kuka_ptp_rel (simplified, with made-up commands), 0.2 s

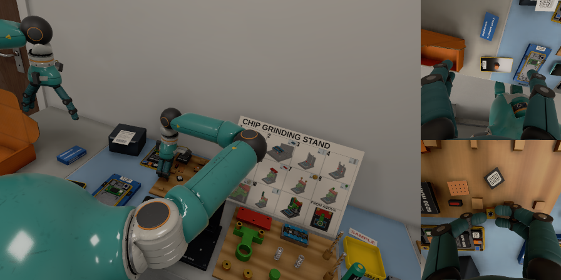R joints 123 62 -89 101 -81 79 68, 527 -141 17, 1 0 -100, -100 6 -1, 12, tips 0 -15 130, 12 14 131, -12 14 131. L joints 153 81 -91 108 -57 100 -30, 436 213 242, 0 0 -100, 0 -100 0, 126, tips 0 75 145, 12 -74 147, -12 -74 147. Torso joints 342. Base. Camera -237 -314 687, 84 4 -54, 14 -98 16

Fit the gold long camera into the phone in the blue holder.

R: PTP_REL {A1 -0.30, A2 -0.07, A3 -0.09, A4 -0.03, A5 -0.27, A6 -0.26, A7 -0.01}
R: GRIP(12.1)
